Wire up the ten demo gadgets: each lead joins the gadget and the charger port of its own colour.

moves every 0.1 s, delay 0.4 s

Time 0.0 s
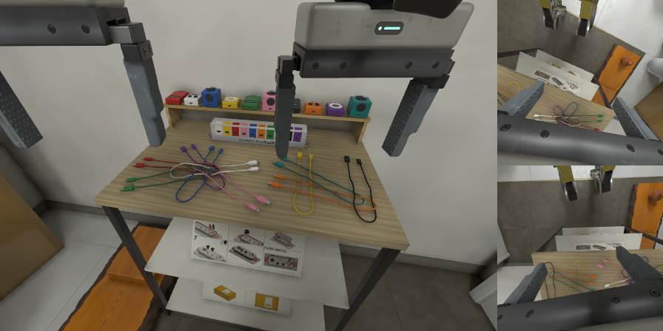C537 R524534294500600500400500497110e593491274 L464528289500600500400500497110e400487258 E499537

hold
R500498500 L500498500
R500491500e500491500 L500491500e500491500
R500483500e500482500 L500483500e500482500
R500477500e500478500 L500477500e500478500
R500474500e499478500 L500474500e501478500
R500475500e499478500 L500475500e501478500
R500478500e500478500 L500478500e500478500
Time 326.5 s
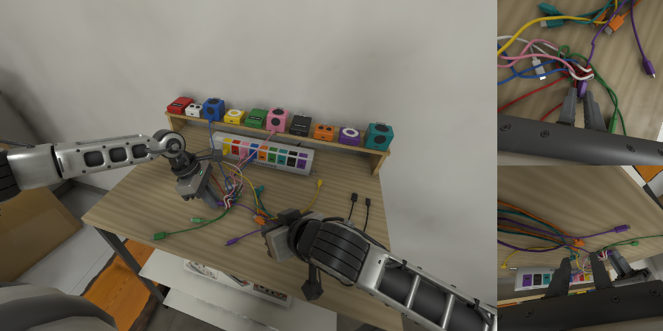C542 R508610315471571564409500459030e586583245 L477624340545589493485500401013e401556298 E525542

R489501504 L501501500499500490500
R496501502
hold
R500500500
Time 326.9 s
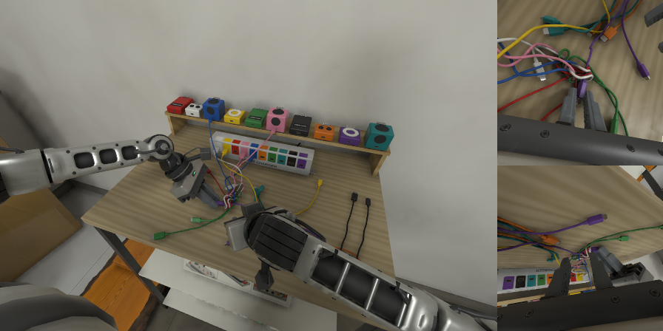C542 R495611320474571566407500464030e572585251 L477624340560579491485500401013e399557295 E525542

hold
hold
L500501500499500500494
L500501500499500500494
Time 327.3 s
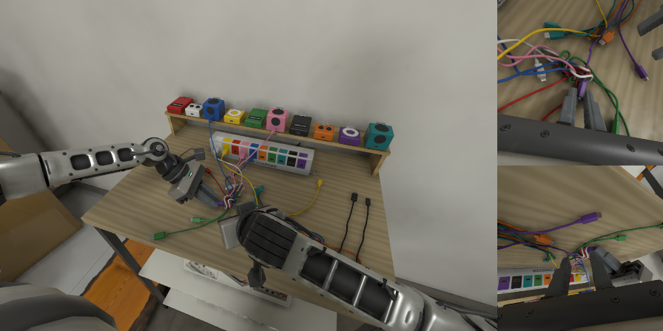C542 R494611320474571566407500464030e571585251 L477624340564577491485501401013e398557294 E525542

L500501499500500500492
hold
hold
L500501500
hold
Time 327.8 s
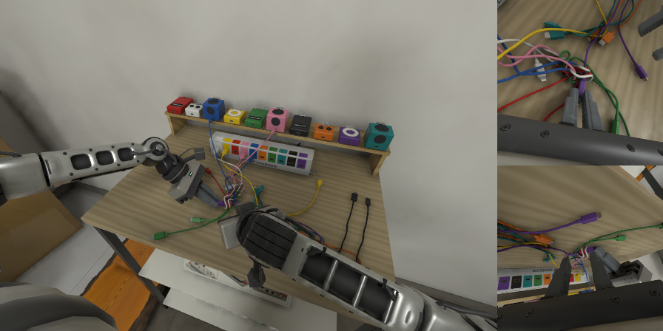C542 R494611320474571566407500464030e571585251 L477624341564576490485500401008e398557294 E525542

hold
R498503506501500500500 L501497500499498500500
R496505511 L501493500499496500500
R494505512502500501500 L501491500500494500500
R494504512 L502491500501494500500
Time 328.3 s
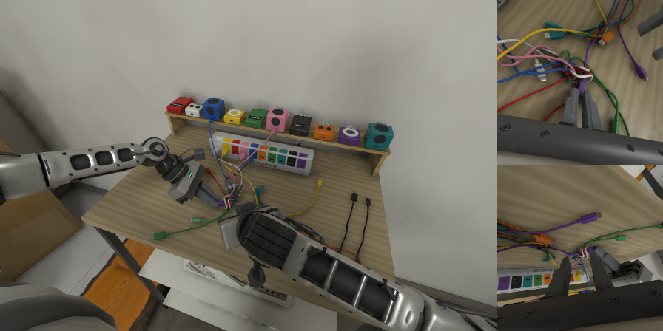C542 R494611320474571566407500464030e571585251 L477624340564576491485501401008e398557294 E525542

R495506512502500501500 L501492500500493500500
R495505513 L501493500500493500500
R494505512501500501500
R495504512502500501500
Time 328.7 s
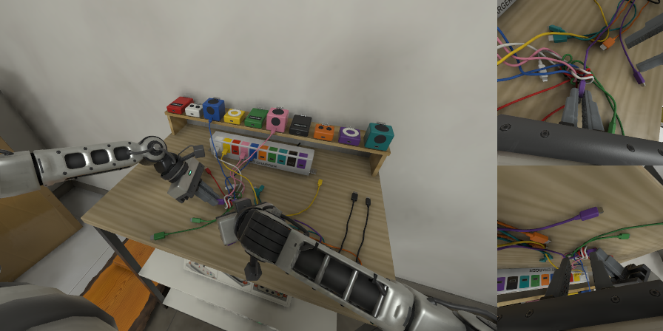C542 R491613325474569567407500464030e568585252 L478621340564577495492500400008e396555293 E525542

R498504507
R499501502 L500499500
L500499500
hold
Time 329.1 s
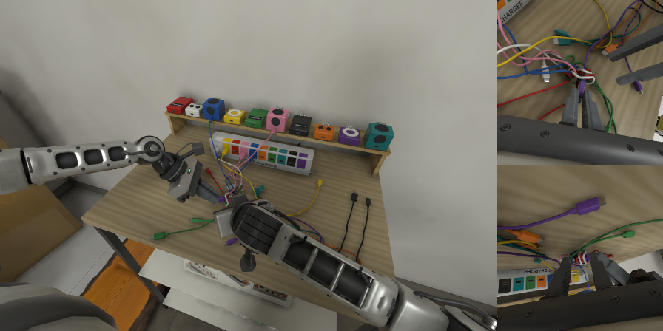C542 R489615330473567569407500464030e565584253 L478619340564577499498500400008e395553292 E525542

hold
R500504503500500500497
R499508505
R498510506
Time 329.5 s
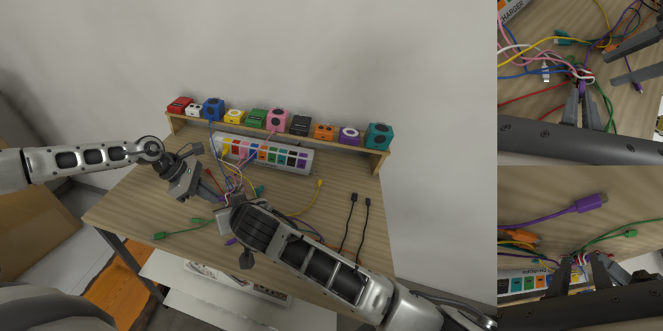C542 R489616331473567569407500464030e564584253 L478619340564577499498500400008e395553292 E525542

R498510506
R497507508
R497505509
R497502508
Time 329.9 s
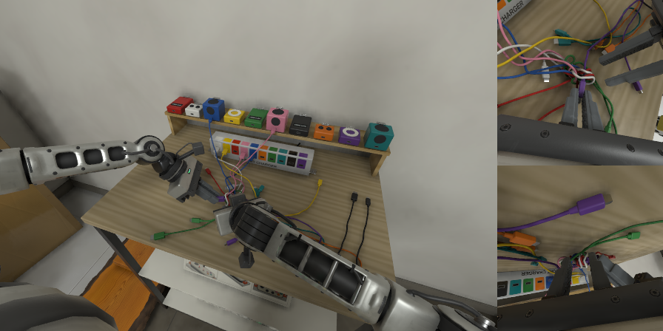C542 R489618333473567569407500464027e563585253 L478619340564577499498500400008e395553292 E525542

R498501505
R499500503
hold
hold
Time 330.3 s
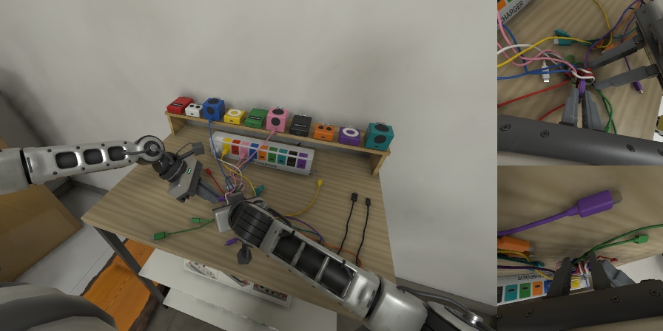C542 R487621336473567569407500464027e560584255 L478619340564577499498500400008e395553292 E525542

hold
hold
hold
R500500500500500500495
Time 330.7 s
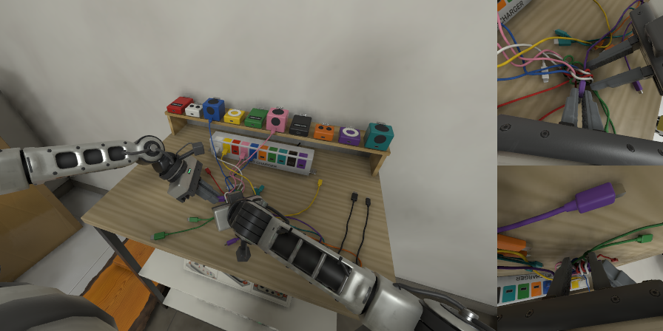C542 R487621337473567569407500464027e559584255 L478619340564577499498500400008e395553292 E525542

hold
R500500500500500500495
hold
R500500500500500500495
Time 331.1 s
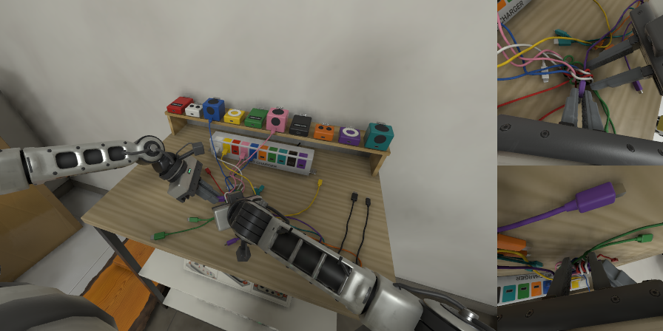C542 R487621337473567569407500464022e560584255 L478619340564577499498500400008e395553292 E525542

hold
R500500500500500500496
hold
R500500500500500500497
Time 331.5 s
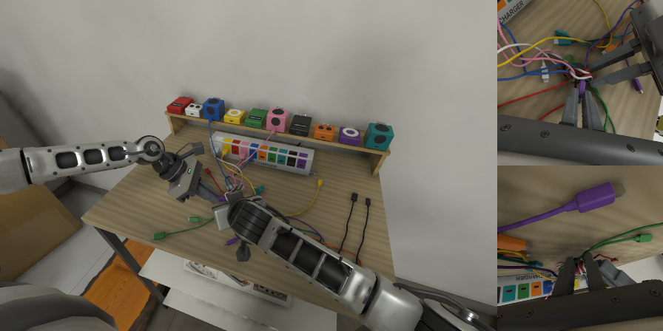C542 R487621337473567569407500464013e560584255 L478619340564577499498500400008e395553292 E525542

hold
hold
hold
R500500500500500500497 L502500502
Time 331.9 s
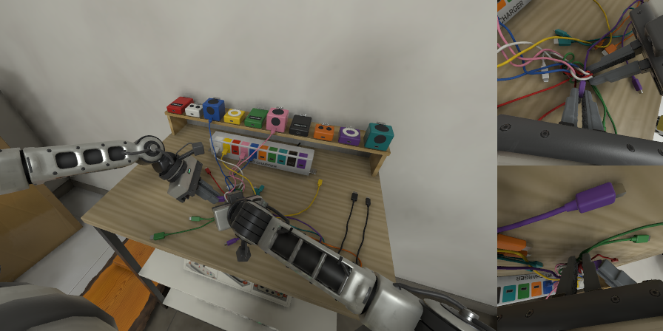C542 R487621337473567569407500464008e560584255 L478619340564577499498500400008e395553292 E525542

L503500503
L503497502
L501494501
L501494500
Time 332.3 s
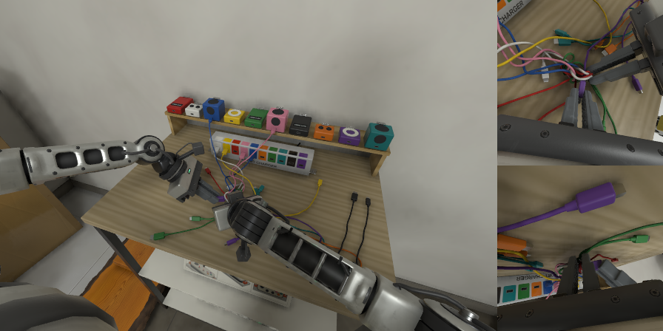C542 R487621337473567569407500464007e560584255 L478619340564577499498500400008e395553293 E525542

hold
L501501501
L500505501
L500508500
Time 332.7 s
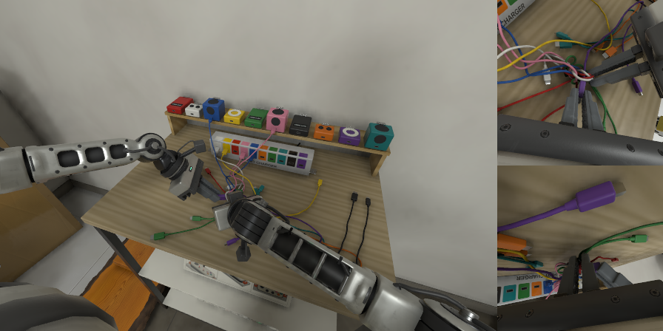C542 R487621337473567569407500464007e560584255 L479617341564577499498500400008e395553293 E525542

L500509500
L500507500
hold
L500499500
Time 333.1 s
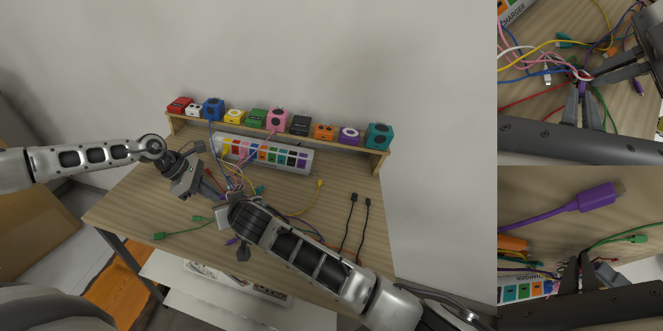C542 R487621337473567569407500464007e560584255 L479619341564576499498500400008e396554293 E525542

L500496499
L501496500
hold
hold
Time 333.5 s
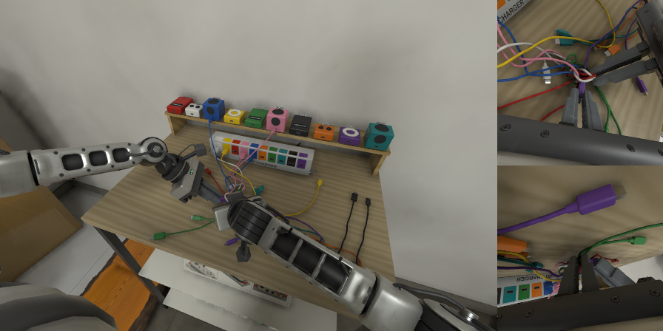C542 R487621337473567569407500464006e559584255 L479620341565576499498500400008e396555293 E525542

hold
R500500500
L500501499500500503500
L500502500500500507500
